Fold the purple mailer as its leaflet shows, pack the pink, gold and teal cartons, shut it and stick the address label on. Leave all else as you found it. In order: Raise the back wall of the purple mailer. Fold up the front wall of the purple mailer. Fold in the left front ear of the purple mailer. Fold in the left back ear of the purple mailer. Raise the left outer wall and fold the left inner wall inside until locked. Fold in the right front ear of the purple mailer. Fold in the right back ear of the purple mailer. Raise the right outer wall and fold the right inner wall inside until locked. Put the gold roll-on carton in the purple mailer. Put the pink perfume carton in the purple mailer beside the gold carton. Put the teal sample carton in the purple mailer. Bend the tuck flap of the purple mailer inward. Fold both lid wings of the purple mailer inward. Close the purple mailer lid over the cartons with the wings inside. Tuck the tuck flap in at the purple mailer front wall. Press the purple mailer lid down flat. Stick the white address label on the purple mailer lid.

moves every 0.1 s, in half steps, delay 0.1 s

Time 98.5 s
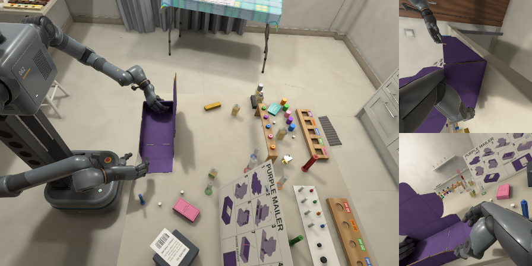C554 R449716371523544587594512469055t516511624i527582624m506583625r484583621e326697327 L467730461576564505493501600035t517479623i526428624m506427625r485427621e354703527

L505510506503498492500m500501500r500501500
L506498505t501495500i500502500m500502500
L505488504t500498500m500503500r500502500
L505488504t500496500i500504500m500504500r500504500
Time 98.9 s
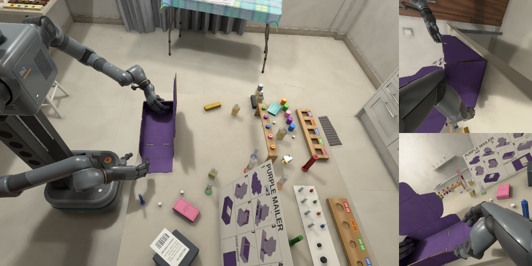C554 R449717371523544587594512469055t516511624i527582624m506583625r484583621e326697327 L467730461576564506492500600034t517479623i526428624m506428625r485428621e354704527

Lt501489498i500506499m500504499
L500496500t500499500i500501500m500502500r500502500
Lt500494499i500503500m500503500r500501500
Lt501486496i499509498m500505499
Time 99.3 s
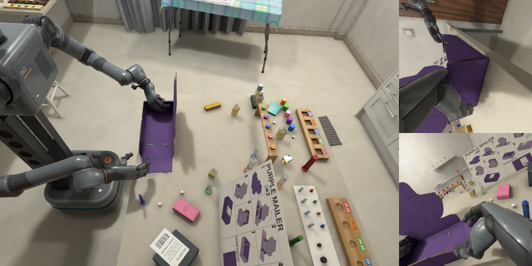C554 R450717371523544587594512469055t516511624i527582624m506583625r484583621e326697327 L468728462578563506492500600023t517472623i525433624m506432624r485431621e354704527

Lt500501501i500501501m500502500r500503500
R500500500 Lt500502501i500499500m500501500r500504500
Lt500497499i500503499m500503499r500505500
Lt501484495i499510497m500506498r500502500
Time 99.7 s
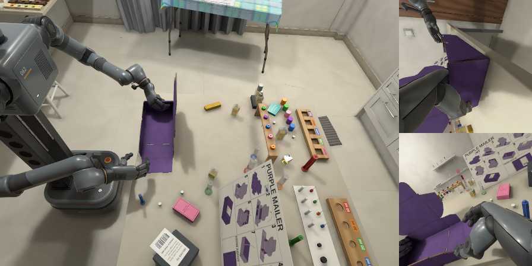C554 R450717371523544587594512469055t516511624i527582624m506583625r484583621e326697327 L468728462578562506492500600016t517468623i525435624m506435624r486434621e354704527

Lt500501501i500500501m500501501r500502500
Li500496501m500498501r500504500
Lt501493498i500504499m500502500
Lt503474489i499515495m500509497r500502500
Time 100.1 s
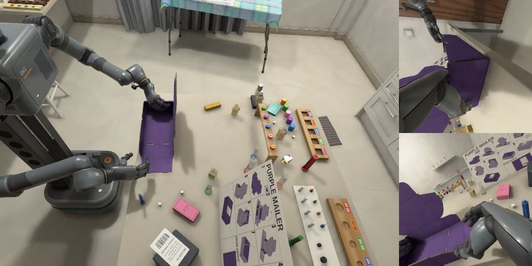C554 R450717371523544587594512469055t516511624i527582624m506583625r484583621e326697327 L468728462578562506492500600012t517466623i525437624m506437624r486437621e354704527

Lt504467484i498519493m500511496
Lt503474487i499515494r500506498
Lt504473487i499517493m500510496
Lt504472486i499518493
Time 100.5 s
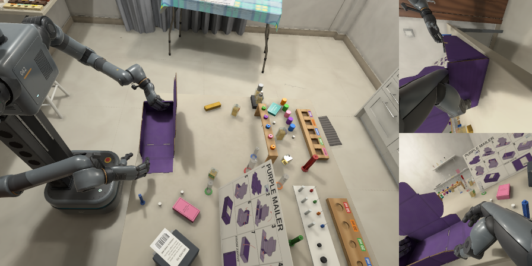C554 R450717371523544587594512469055t516511624i527582624m506583625r484583621e326697327 L468728462578562506492500600004t517460621i525440623m506440624r486439621e354704527

R498500499 Lt504473486
R490500497500502500500 L495498496500502500500t504475487i499516494m500509496
R475500494500504500500 L488498489500506500500t504477489i499514494m500508496
R455498487500508500500 L479500482500514500500t503480491i499513495m500507497r500504499
